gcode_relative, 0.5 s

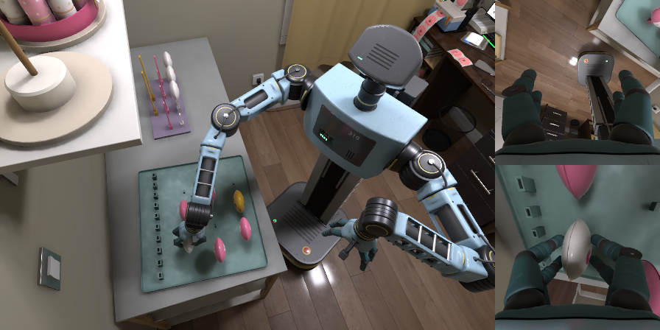R 636 -179 84, 22 -14 -96, -82 51 -26, 35, tips 19 -25 131, 19 26 132, -19 27 132, -19 -26 132. L 345 224 320, 0 0 -100, 0 -100 0, 112, tips 19 66 131, 19 -66 131, -19 -66 131, -19 66 131. Base. Camera 739 181 1157, -38 -35 -86, -72 70 3

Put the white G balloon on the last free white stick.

T1 G91 G1 X0.0 Y0.0 Z0.0 A0.0 B0.0 C0.0 S15.0
T1 M100 (thumb) 0.0 6.4 -1.9
T1 M100 (index) 0.0 -11.0 -3.6
T1 M100 (middle) 0.0 -12.7 -3.3
T1 M100 (ring) 0.0 12.6 -3.7
